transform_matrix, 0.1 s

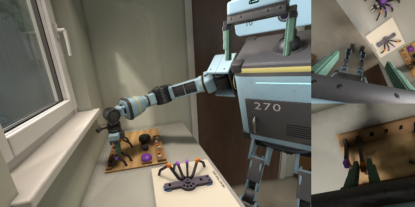R 493 -630 836, 0 0 -100, -66 -75 0, 19. L 431 -33 1272, 0 0 -100, 0 -100 0, 110. Base. Camera 888 70 1290, -69 -68 -27, -67 73 -12
right matrix: 0.754 -0.657 0.000 0.493 -0.657 -0.754 0.001 -0.630 -0.001 -0.001 -1.000 0.836; gripper: 0.019
left matrix: 1.000 0.002 0.000 0.431 0.002 -1.000 0.001 -0.033 0.000 -0.001 -1.000 1.272; gripper: 0.110
base: 0.000 0.000 0.000

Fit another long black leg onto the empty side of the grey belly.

right matrix: 0.754 -0.657 0.001 0.493 -0.657 -0.754 0.001 -0.630 0.000 -0.001 -1.000 0.836; gripper: 0.008
left matrix: 1.000 0.002 -0.001 0.431 0.002 -1.000 0.001 -0.033 -0.001 -0.001 -1.000 1.272
